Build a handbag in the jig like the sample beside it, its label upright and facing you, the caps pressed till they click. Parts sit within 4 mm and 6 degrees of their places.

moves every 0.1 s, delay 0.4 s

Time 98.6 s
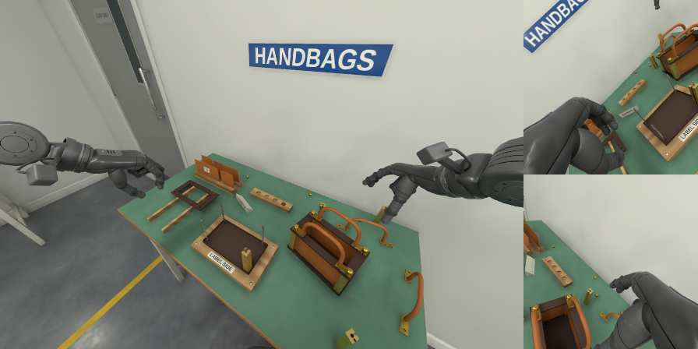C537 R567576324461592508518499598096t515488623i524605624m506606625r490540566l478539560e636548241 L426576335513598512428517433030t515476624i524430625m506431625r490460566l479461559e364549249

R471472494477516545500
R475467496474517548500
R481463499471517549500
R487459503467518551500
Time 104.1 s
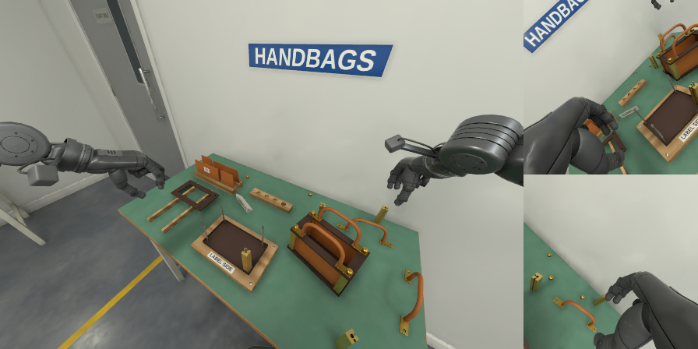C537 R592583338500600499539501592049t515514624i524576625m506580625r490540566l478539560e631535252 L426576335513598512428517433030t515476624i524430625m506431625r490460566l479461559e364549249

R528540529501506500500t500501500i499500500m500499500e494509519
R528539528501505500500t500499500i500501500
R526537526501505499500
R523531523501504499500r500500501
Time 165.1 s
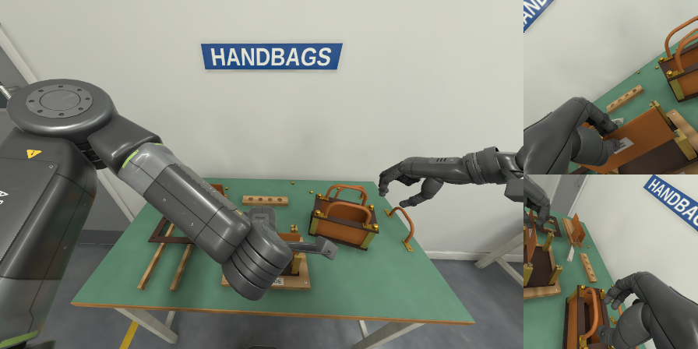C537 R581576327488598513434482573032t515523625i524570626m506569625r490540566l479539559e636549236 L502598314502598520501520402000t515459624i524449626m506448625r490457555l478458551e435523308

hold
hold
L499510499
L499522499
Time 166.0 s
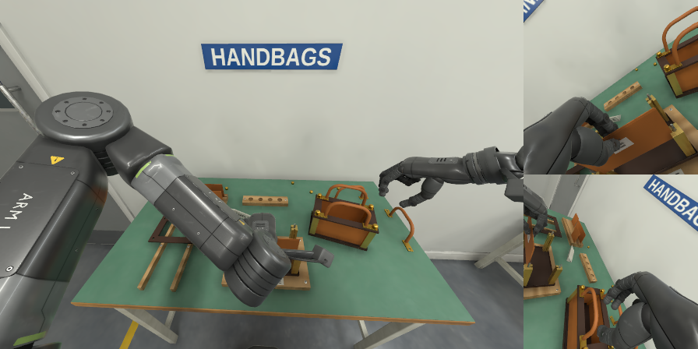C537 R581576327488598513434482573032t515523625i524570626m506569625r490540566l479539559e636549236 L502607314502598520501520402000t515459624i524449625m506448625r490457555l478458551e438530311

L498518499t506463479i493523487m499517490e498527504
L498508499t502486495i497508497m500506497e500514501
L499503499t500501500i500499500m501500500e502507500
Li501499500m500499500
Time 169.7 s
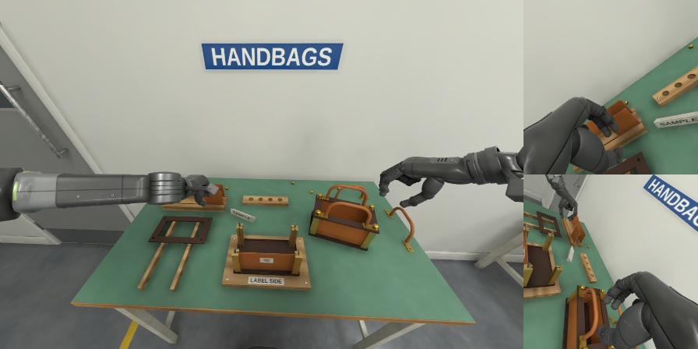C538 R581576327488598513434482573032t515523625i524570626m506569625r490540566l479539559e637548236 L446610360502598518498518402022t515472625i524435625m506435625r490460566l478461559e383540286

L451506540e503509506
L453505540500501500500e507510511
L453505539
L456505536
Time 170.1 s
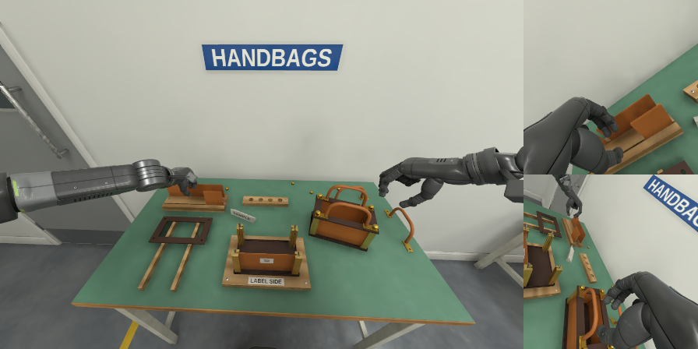C538 R581576327488598513433482573032t515523625i524570626m506569625r490540566l479539559e637548236 L425613377501599517497517402022t515472625i524435625m506435625r490460566l478461559e380544284

L463504530
L474503521
L483501513
L492500506
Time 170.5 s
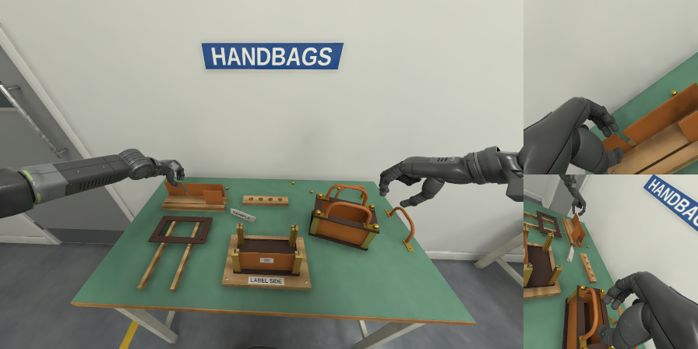C538 R581576327488598513434482573032t515523625i524570626m506569625r490540566l479539559e637548236 L408615392502599516496517401022t515472625i524435625m506435625r490460566l478461559e384548288

hold
L499499499
hold
hold
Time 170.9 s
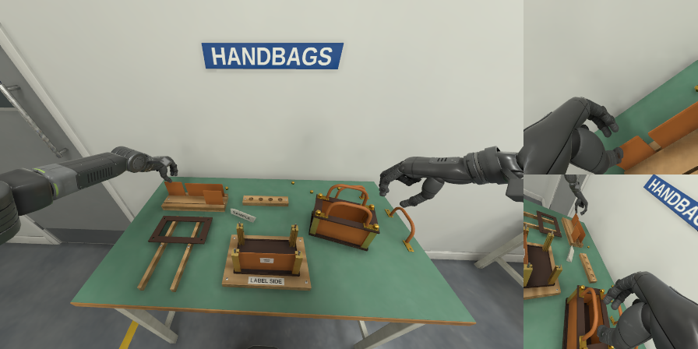C538 R581576327488598513434482573032t515523625i524570626m506569625r490540566l479539559e637548236 L400616398502599517496517401022t515472625i524435625m506435625r490460566l478461559e387551291

hold
hold
L500498499
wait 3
L498506499500500501500
L497514500
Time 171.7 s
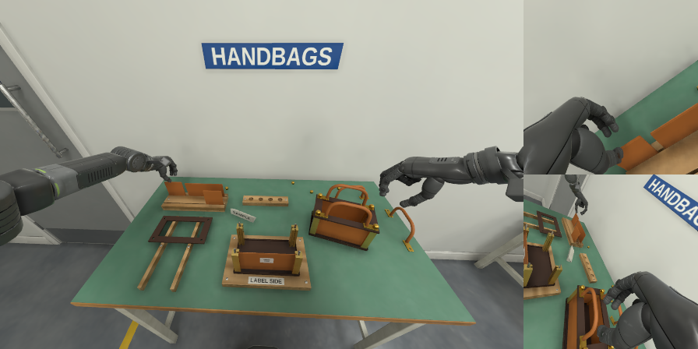C538 R581576327488598513433482573032t515523625i524570626m506569625r490540566l479539559e637548236 L400616398501599517496517402022t515472625i524435625m506435625r490460566l478461559e387552292

L497520500
L499521500
L500519499
L500517499500500500500e504506503
L500509499
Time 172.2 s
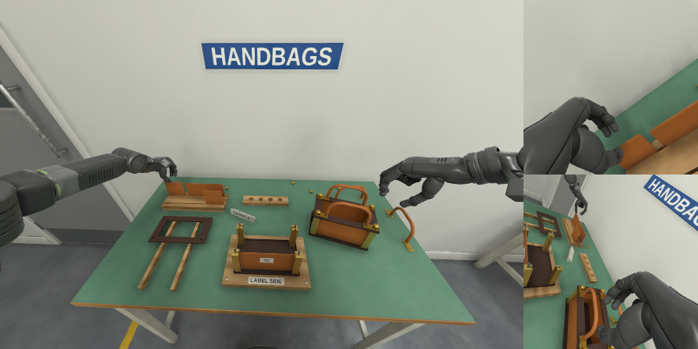C538 R581576327488598513433482573032t515523625i524570626m506569625r490540566l479539559e637548236 L399619398500599517496517402022t515472625i524435625m506435625r490460566l478461559e387553292

hold
L500499499
Lt500496500i500502500m500503500
Lt500494500i500504500m500505500
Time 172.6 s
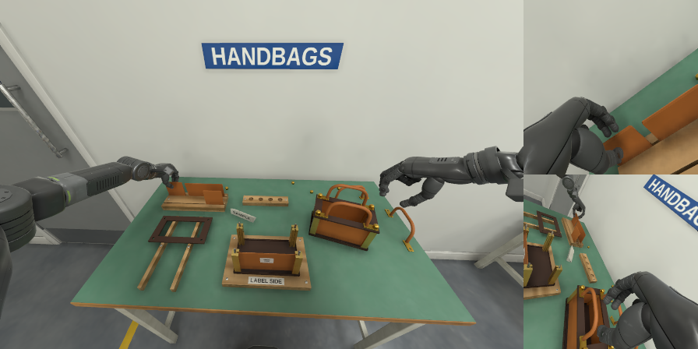C538 R581576327488598513433482573032t515523625i524570626m506569625r490540566l479539559e637548236 L399626398501599517496517401022t515472625i524435625m506435625r490460566l478461559e388557293

Lt500494500i500504500m500505500
Lt500495500i500504500m500505500
Lt500495500i500505500m500505500
Lt500495500i500505500m500505500
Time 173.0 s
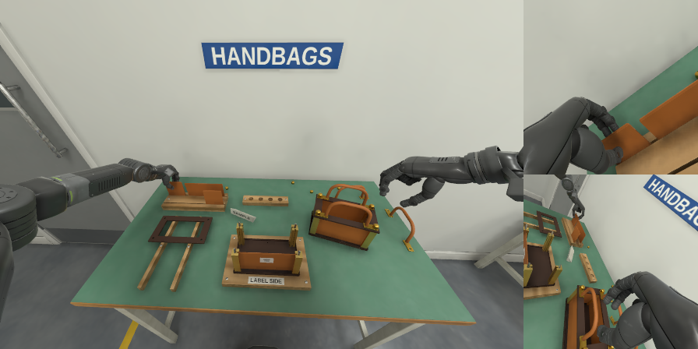C538 R581576327488598513434482573032t515523625i524570626m506569625r490540566l479539559e637548236 L399627398500599517496517401019t515470625i524436625m506436625r490460566l478461559e389557294

Lt500495500i500505500m500506500
Lt500495500i500505500m500506500
Lt500498499i500505500m500501499
Lt501488496i499504498m499505497
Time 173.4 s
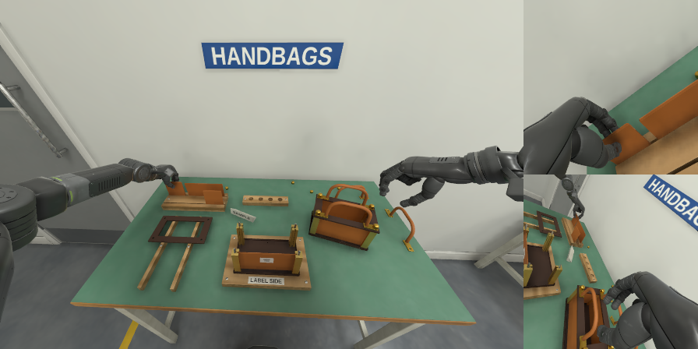C538 R581576327488598513434482573032t515523625i524570626m506569625r490540566l479539559e637548236 L399627398500599517496517401006t515463625i524442625m506443626r490460566l478461559e389557294

Lt504468484i496513493m498515491r500500498l501499498
Lt507453469i494521488m498523485r500500497
Lt508451465i494524486m496525483r500500497l501499497
Lr500500497
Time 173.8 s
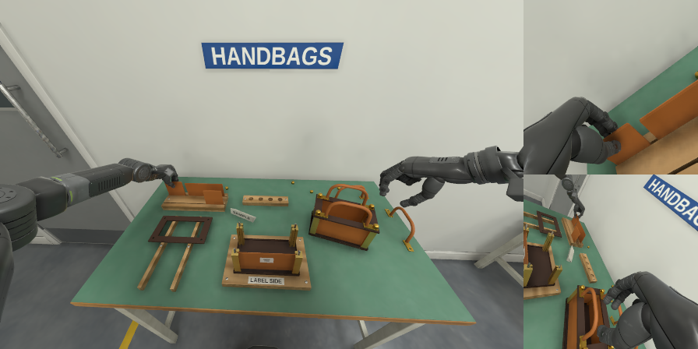C538 R581576327488598513433482573032t515523625i524570626m506569625r490540566l479539559e637548236 L399627398500599517496517401000t515461625i524446626m506446625r490460566l478461559e389557294

Lm497526483r500500497l500500498
Lr500500497l500500498
Li494524486r500500497l500500498
hold
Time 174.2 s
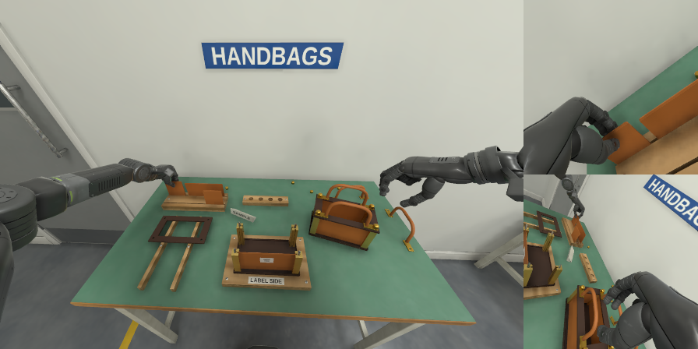C538 R581576327488598513433482573032t515523625i524570626m506569625r490540566l479539559e637548236 L399627398500599516496516401000t515458624i524446625m507446625r490460561l479460555e389557294

L500491499t509453466m497526482r500499497l500499498
L500479499
L499461500
L500448499r499499499l500499499
L502439497e493472491
L506437493e494469490
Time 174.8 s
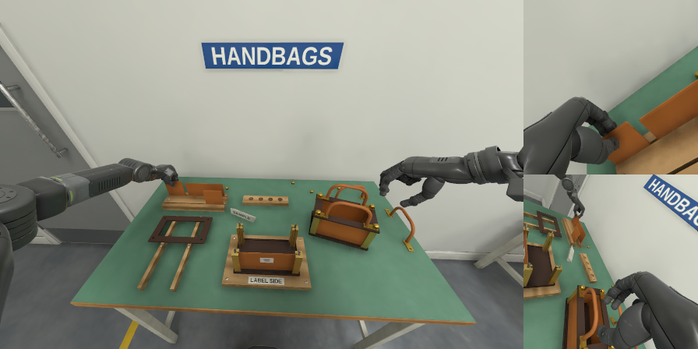C538 R581576327488598513433482573032t515523625i524570626m506569625r490540566l479539559e637548236 L399627398500599516496516401000t515458624i523446625m506447625r490459558l479460553e389556294

L512445487500504500500r500498499
L520461481500512500500
L526478474499519500500
L533487469500522500500
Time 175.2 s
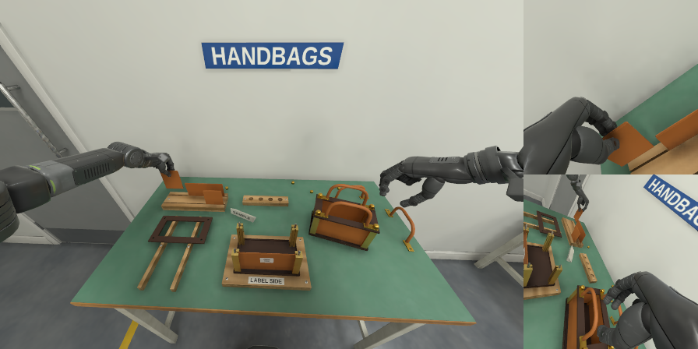C538 R581576327488598513433482573032t515523625i524570626m506569625r490540566l479539559e637548236 L399610398500599517496517402000t515458624i523446625m507447625r490458556l478458551e386549291

L536493466500522500500
L538495465500522499500
L539496464499522499500e491502488
L539497464499522499500e492501488
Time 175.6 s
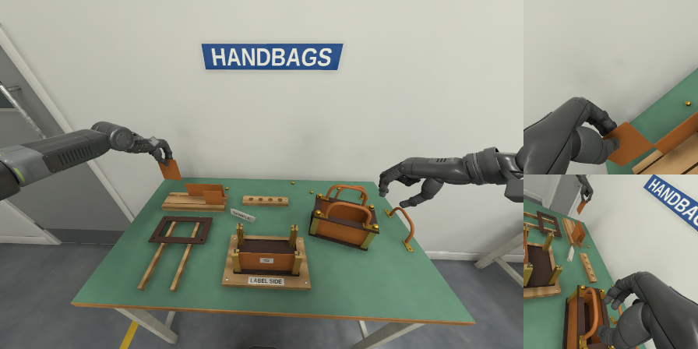C537 R581576327488598513433482573032t515523625i524570626m506569625r490540566l479539559e637548236 L406594392502599517483517403000t515458624i523446625m507447625r490457556l478458551e382543285

L539496464500522500500
L538496464500523499500
L538496465499523499500
L538497465499522499500
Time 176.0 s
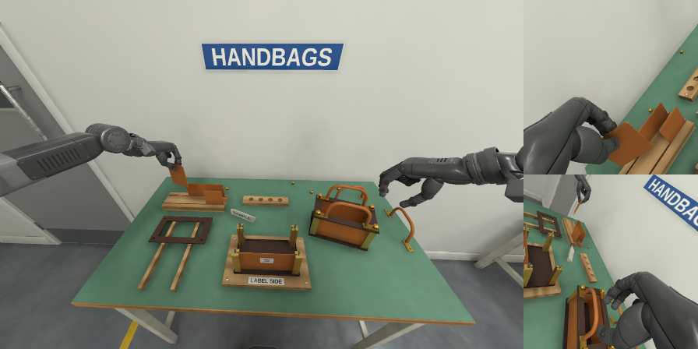C537 R581576327488598513433482573032t515523625i524570626m506569625r490540566l479539559e637548236 L420592379507599515456517412000t515458624i523446625m507447625r490457556l478458551e377544279

L539496465500522500500
L539496464500522500500e502500503
L539496464499523500500e504499506
L538495465499522499500e505497507
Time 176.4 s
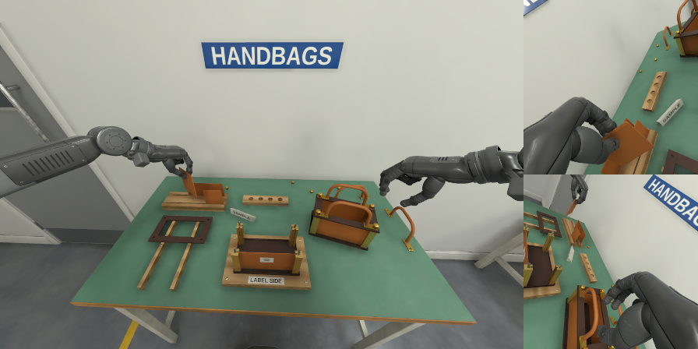C538 R581575327488598513434482573032t515523625i524570626m506569625r490540566l479539559e637548236 L437590364512599512430517431000t515458624i523446625m507447625r490457556l478458551e375545276

L538496466499522499500
L538496465500522499500
L538497465500522500500
L537497465500522500500
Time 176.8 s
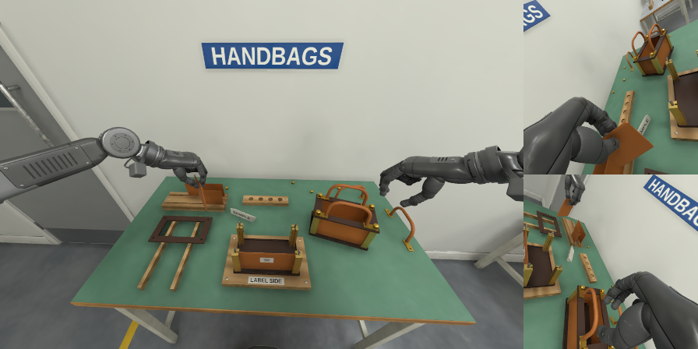C538 R581576327488598513433482573032t515523625i524570626m506569625r490540566l479539559e637548236 L450589352514599509415517451000t515457624i523446625m507447625r490457556l478458551e375545277

L535497468500522500500
L531499471499522499500e516499518
L524504478499517499500
L517511484t508454467
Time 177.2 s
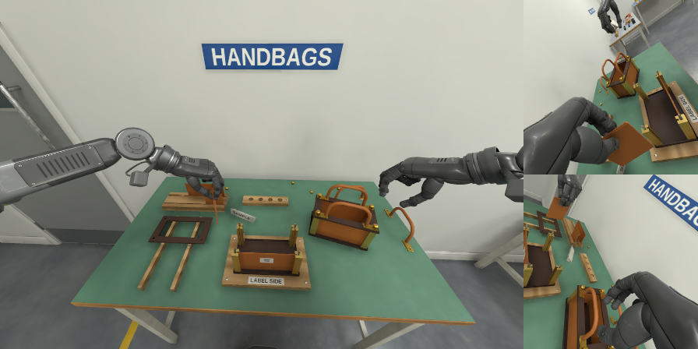C537 R581576327488598513433482573032t515523625i524570626m506569625r490540566l479539559e637548236 L465588339516599504404517477000t515457624i523446625m507447625r490457556l478458551e378545281

L510514490
hold
hold
hold
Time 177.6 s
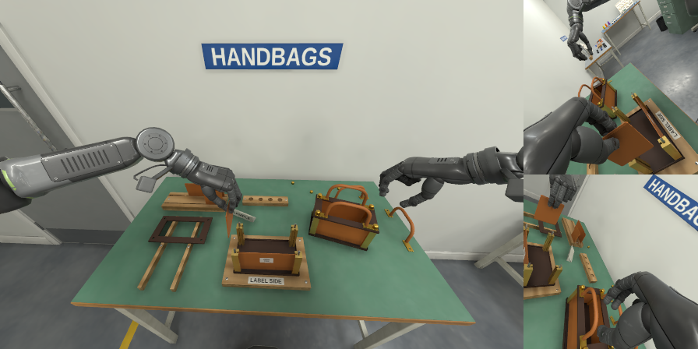C538 R581576327488598513434482573032t515523625i524570626m506569625r490540566l479539559e636548236 L478589327517599499402517506000t515458624i523446625m507447625r490457556l478458551e384545288

hold
hold
hold
L499500500
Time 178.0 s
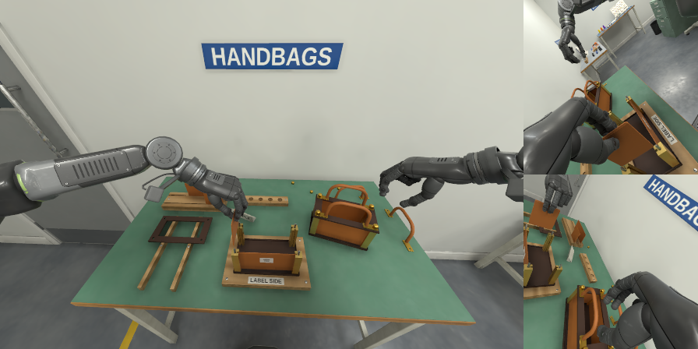C538 R581576327488598513434482573032t515523625i524570626m506569625r490540566l479539559e637548236 L480592326517599498402517506000t515458624i523446625m507447625r490457556l478458551e384546289

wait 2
L499499500
Lm497527481
hold
L499501500
L499505500501500498500
L498508499501500497500
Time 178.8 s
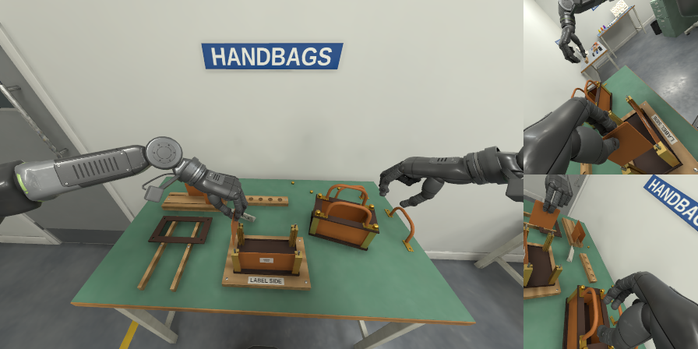C538 R581576327488598513434482573032t515523625i524570626m506569625r490540566l479539559e636548236 L480592326517598498402517506000t515458624i523446625m507447625r490457556l478458551e384547289

L498510499501499497500
L498509499500499498500
L499508500
L499506500500500499500
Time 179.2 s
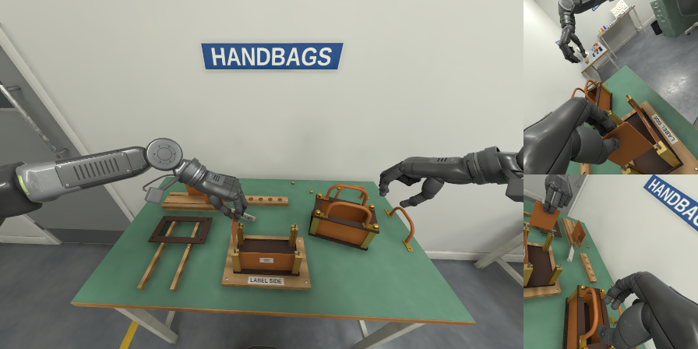C538 R581576327488598513434482573032t515523625i524570626m506569625r490540566l479539559e636548236 L480593326518598499402518506000t515458624i523446625m506447625r490457556l478458551e384547289

L499506500
L499506499
L499506499
L499504499
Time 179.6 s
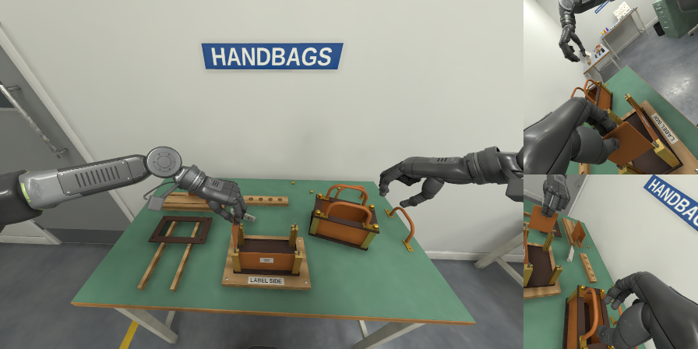C538 R581576327488598513434482573032t515523625i524570626m506569625r490540566l479539559e637548236 L480597326521598499402521505000t515458624i523446625m506447625r490457556l478458551e383550288

L499502500
hold
hold
hold
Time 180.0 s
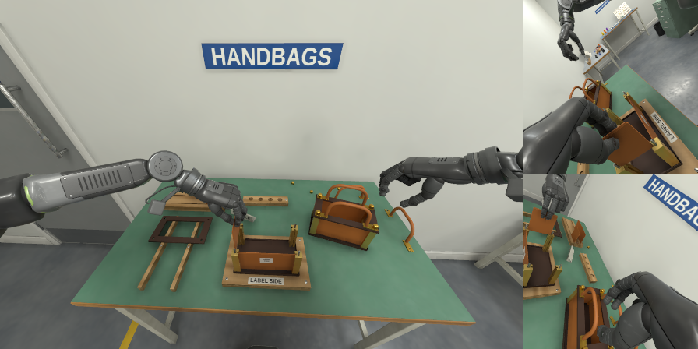C538 R581576327488598513434482573032t515523625i524570626m506569625r490540566l479539559e636548236 L480599326521598499402521506000t515458624i523446625m506447625r490457556l478458551e382551287

L500510499
L499522499e503507503
L499535499500501500500e501512502
L499539500e504516504
L499539500e503517503
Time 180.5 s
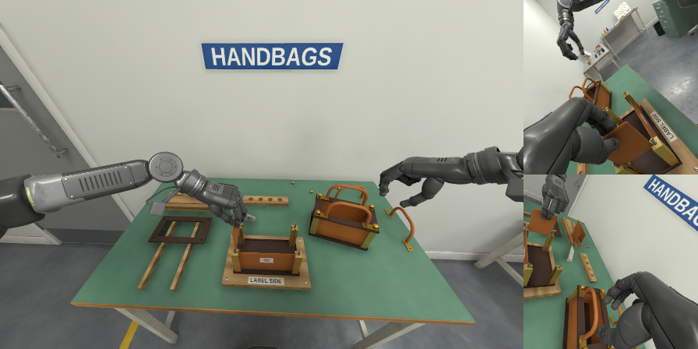C538 R581576327488598513434482573032t515523625i524570626m506569625r490540566l479539559e636548236 L480600326521598500402521506000t515458624i523446625m506447625r490457556l478458551e382552288

L499535500
L499526500500500500500
L500518500t505463479i496519491m498521487
L499509500t501486495i499507497m499508496
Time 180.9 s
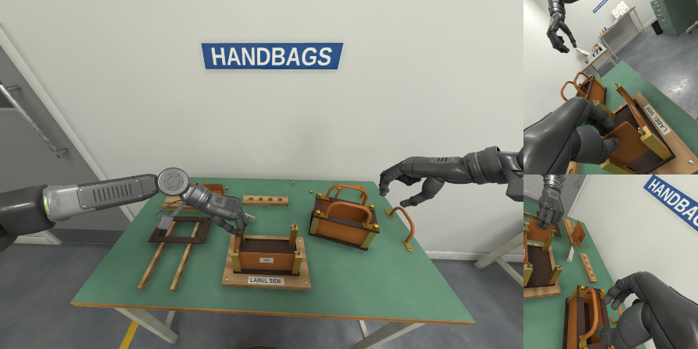C538 R581576327488598513434482573032t515523625i524570626m506569625r490540566l479539559e636548236 L480615326521598499402521507000t515458624i523446625m506447625r490457556l478458551e384557289

Lt500501500i500499500m500499500
Li500499500
Lt500501500i499498500m500498500
Lt500501499
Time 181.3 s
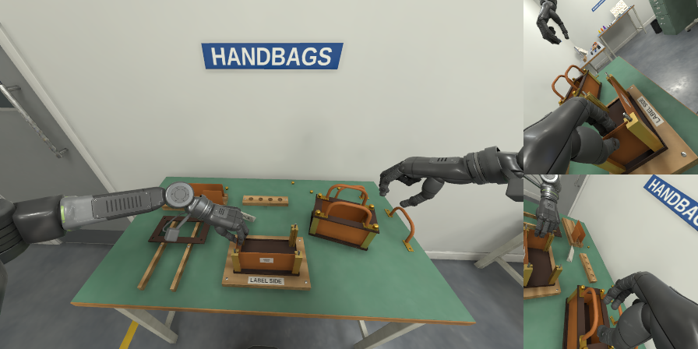C538 R581576327488598513434482573032t515523625i524570626m506569625r490540566l479539559e636548236 L480623326521598499402521507000t515458624i523446625m506447625r490457556l478458551e384561289

Lt500506499i500495499m500495499r500501501l500501501
Lt500512499i501490500m500491499r500501502l500500503
Lt500510501m500493500r500502506l501502505
Lt500505501i500496501r500501504l500501503
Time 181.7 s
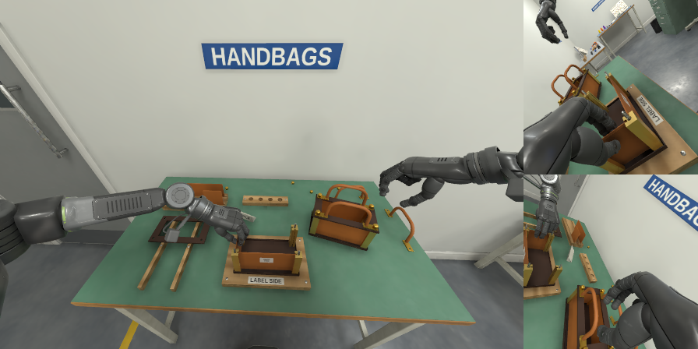C538 R581576327488598513434482573032t515523625i524570626m506569625r490540566l479539559e636548236 L480623326521598499402521507002t515461624i523444625m506444626r490457556l478458551e384561289

Li500501500r500503504l501502503
Lr500502504l501501503
Li500501500
Ll500500502
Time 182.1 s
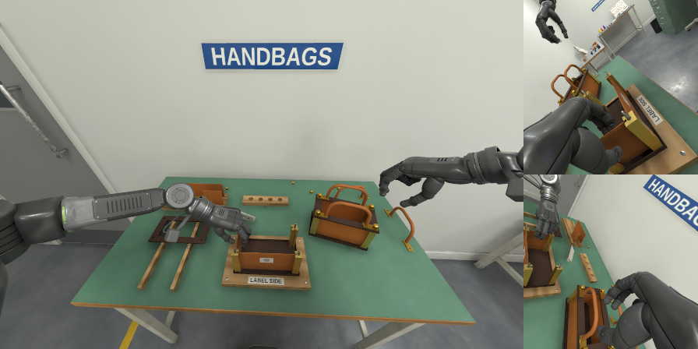C538 R581576327488598513434482573032t515523625i524570626m506569625r490540566l479539559e636548236 L480623326521598499402521507021t515471624i524434625m506436625r490459560l478460555e384561289

Lr500499501
Lr500499501
L500492499t500501500i500499500m500499500r500499501
L500479499
L498462502e496483497
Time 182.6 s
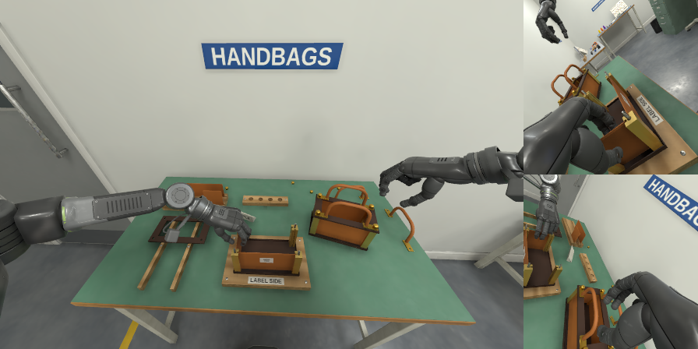C538 R581576327488598513434482573032t515523625i524570626m506569625r490540566l479539559e636548236 L480623326521598499402521507020t515471624i524436625m506436625r490460565l478461559e384561289

L494451507e498478498
L490454513500496500500e495480495
L487470518500488500500e492484491
L484488522499482500500
L482498526499478500500
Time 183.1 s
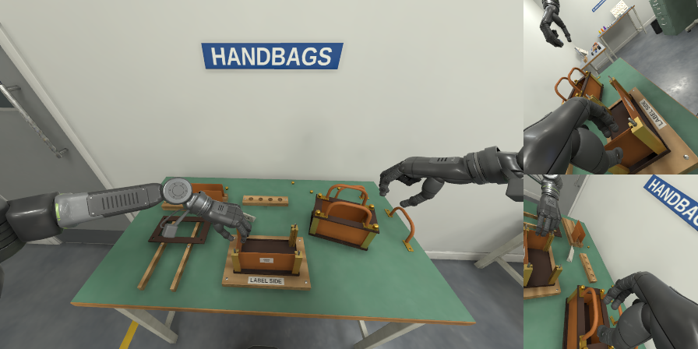C538 R581576327488598513434482573032t515523625i524570626m506569625r490540566l479539559e636548236 L480616326521598499402521507022t515472624i524435625m506435625r490460566l478461559e384559289

L479503530499478501500
L478506532500478501500
L478506533500478501500
L478507532500478500500e499494498
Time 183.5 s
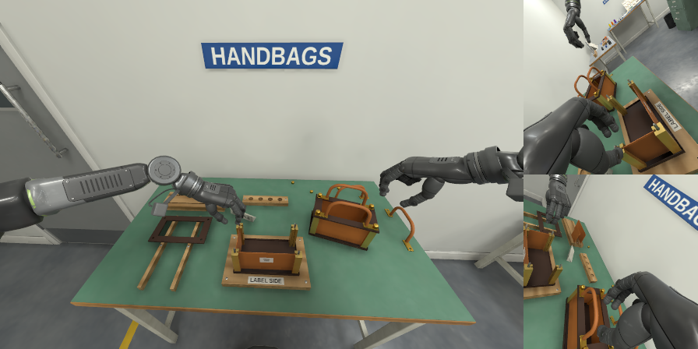C538 R581576327488598513434482573032t515523625i524570626m506569625r490540566l479539559e636548236 L475604332521598502402521494022t515472624i524435625m506435625r490460566l478461559e381552286

L478506533500478500500e500490499
L478506532500478500500
L479506533500478501500
L479507532500478501500
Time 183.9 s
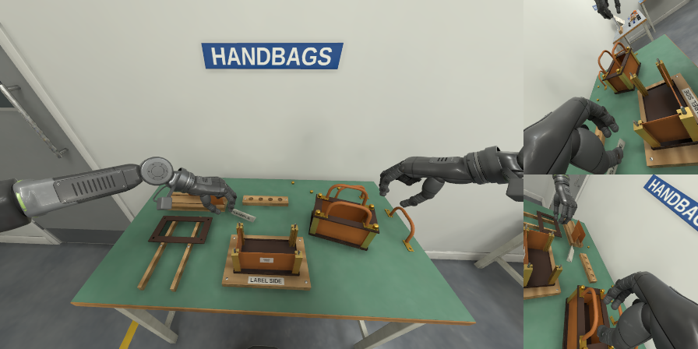C538 R581576327488598513434482573032t515523625i524570626m506569625r490540566l479539559e637548236 L468606344519598506408520466022t515472624i524435625m506435625r490460566l478461559e379551284

L479507533500478501500
L478506533500478501500
L478506532500478501500
L478506533500477501500
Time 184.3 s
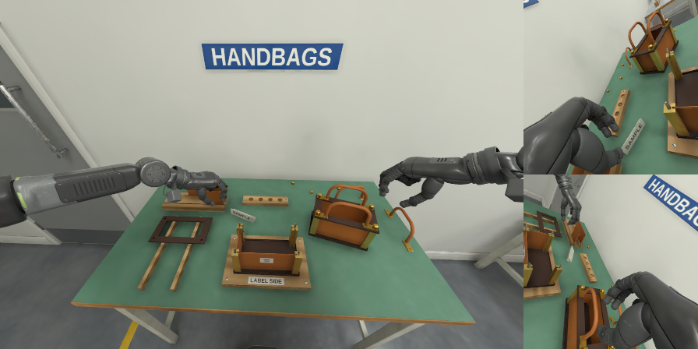C537 R581576327488598513433482573032t515523625i524570626m506569625r490540566l479539559e637548236 L458609359516598511424519438022t515472624i524435625m506435625r490460566l478461559e381547285

L478506533500477500500e513496513
L479506533500477500500
L478506533500478500500
L479507532499478501500
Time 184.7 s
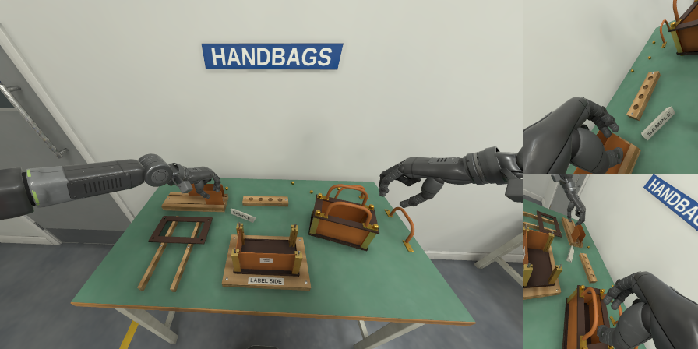C538 R581576327488598513434482573032t515523625i524570626m506569625r490540566l479539559e637548236 L450612371511598515444518419022t515472624i524435625m506435625r490460566l478461559e384544288

L479506531500479501500
L482505527500481501500
L485503522500485500500
L490502515500490500500
